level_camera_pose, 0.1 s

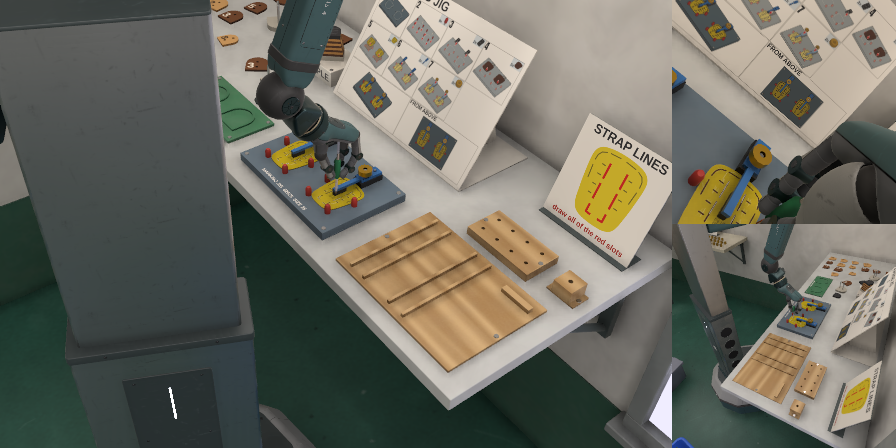R 14 907 1136, 0 100 0, 86 0 51, 2, tips 15 38 124, 24 52 126, 6 57 125. Base. Camera 1823, 1 67 74, 100 -2 0
R504727534500600500586500551002t500500500i500500500m500500500 B500500500

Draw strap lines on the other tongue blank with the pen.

R501730535500600500586500552000t499507498i499499499m500494497
